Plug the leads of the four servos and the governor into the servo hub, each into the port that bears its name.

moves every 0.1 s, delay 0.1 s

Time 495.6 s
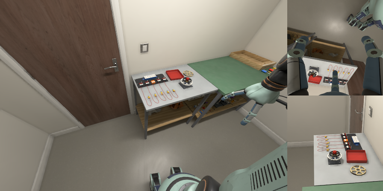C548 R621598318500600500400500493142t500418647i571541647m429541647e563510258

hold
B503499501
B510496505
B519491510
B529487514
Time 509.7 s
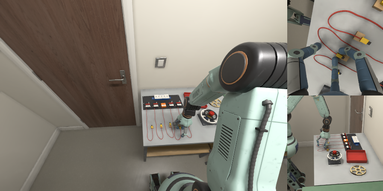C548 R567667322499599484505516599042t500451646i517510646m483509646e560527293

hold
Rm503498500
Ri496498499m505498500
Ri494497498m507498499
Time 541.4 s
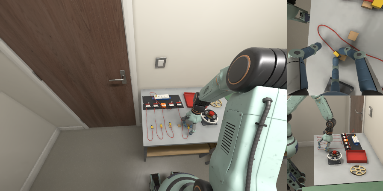C548 R583666324497598479517521596043t500452647i516510646m483512648e568530295

R500502496502502500500
R500502498
R501502500
R501501500500496500500
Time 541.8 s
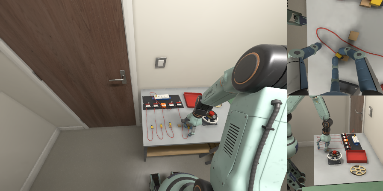C548 R583667323496599485523516596042t500452647i516510646m484510647e568529293

R502501499500494500500
R501501499500496500500
hold
R500500500500499500500
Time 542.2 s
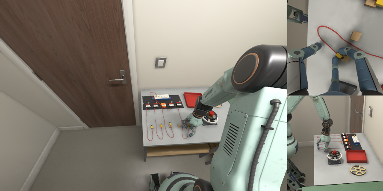C548 R583668322497599485518516597042t500452647i516510646m484510647e569529294

hold
hold
Ri497498500m503498500
hold
hold
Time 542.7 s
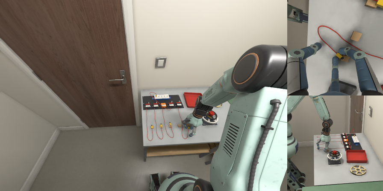C548 R583668322497599485517516597041t500452647i516510646m484509647e569529294

hold
hold
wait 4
Ri497498500m503498500
hold
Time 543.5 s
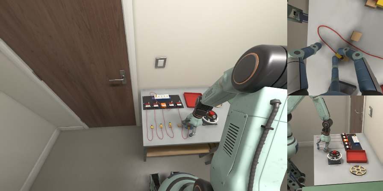C548 R583668322497599485517516597037t500452647i514508646m487508647e569529294

Ri497498500m503498500
Ri495497500m505498499
Ri493497499m507498498
Ri491497498m508497497
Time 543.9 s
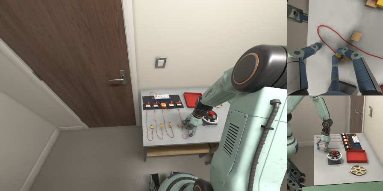C548 R583668322497599485517516597035t500452647i512506647m488506648e569529294

Ri489498497m509498496
Ri488499495m510498495
Ri489501494m511499494
hold
